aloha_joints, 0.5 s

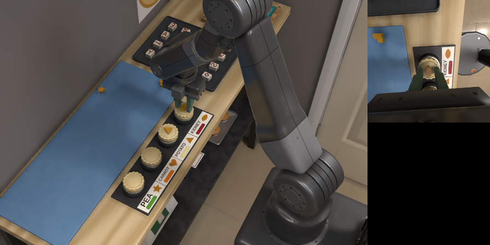R joints 15 40 98 0 41 74, 472 -178 61, 0 0 -100, -100 -2 0, 26. Torso joints 508. Base. Camera 13 663 1226, 29 -54 -79, -88 -48 0
[0.260, 0.705, 1.712, -0.005, 0.718, 1.291, 0.24, 0.508, 0.000, 0.000, 0.000]

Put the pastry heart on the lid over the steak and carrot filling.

[0.265, 0.679, 1.686, -0.005, 0.773, 1.242, 0.30, 0.508, 0.000, 0.000, 0.000]
